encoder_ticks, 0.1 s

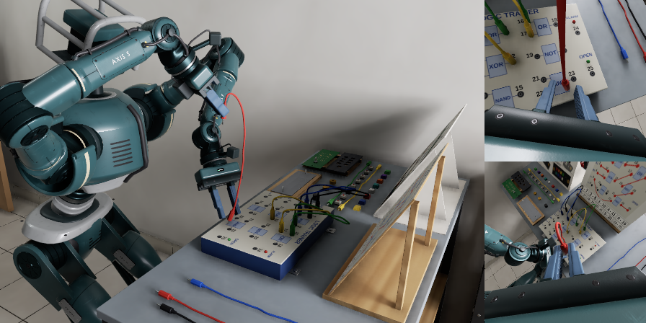R joints 140 48 -96 108 120 -71 18, 416 -103 357, 43 45 -78, 73 -68 1, 11. L joints 128 13 -125 121 68 -35 80, 414 -44 75, 43 -39 -81, -68 -73 -1, 33. Torso joints 268. Base. Camera 742 -1000 600, -27 89 -36, 96 30 0
3641,2591,952,3272,3417,1235,2251,11,3499,2190,622,3426,2823,1646,2958,33,268,0,0,2048

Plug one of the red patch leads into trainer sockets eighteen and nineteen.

3641,2591,952,3272,3417,1235,2251,0,3501,2191,622,3426,2826,1646,2956,2,268,0,0,2048
